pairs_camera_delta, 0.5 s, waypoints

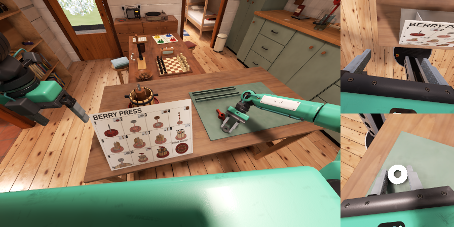R 337 88 680, -49 83 25, -72 -55 42, 40. L -320 18 342, 0 62 79, 100 -7 5, 110. Base. Camera 617, 0 -62 -79

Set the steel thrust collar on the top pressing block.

R: position x=-68 y=-51 z=-19 rotation rx=+0.0 ry=+0.3 rz=+1.1 grip=-10 | L: position x=+0 y=+0 z=+0 rotation rx=+0.0 ry=+0.1 rz=-0.1 | base forward=+0 left=+0 turn_left=+0.0
